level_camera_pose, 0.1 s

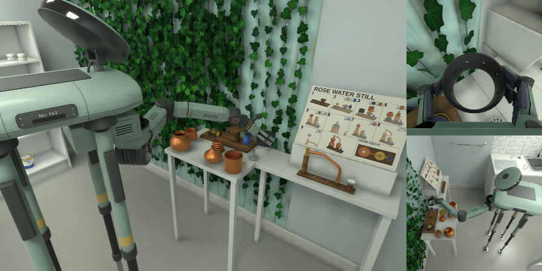R 343 638 1279, 77 61 19, 25 0 -97, 99. Base. Camera 724, -1 44 90, 100 2 0
R586660570577561519525500403099 B500500500

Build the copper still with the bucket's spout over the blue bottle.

R580649574575561526532500405091
